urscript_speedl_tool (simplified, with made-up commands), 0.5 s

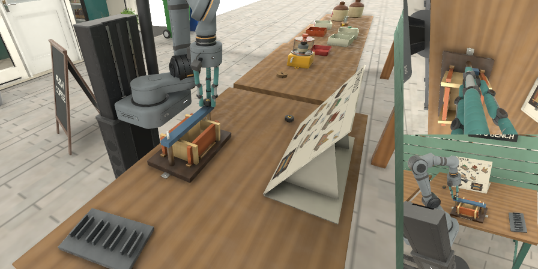R 5 405 805, 0 100 0, 93 0 37, 33. Base. Camera 546, -2 56 83, 100 4 0

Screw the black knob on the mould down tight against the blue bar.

speedl(in_tool([0.000, 0.000, 0.000, -0.01, 0.00, 0.14]), a=5)
rq_move(165)
set_base([0.000, 0.000, 0.000])
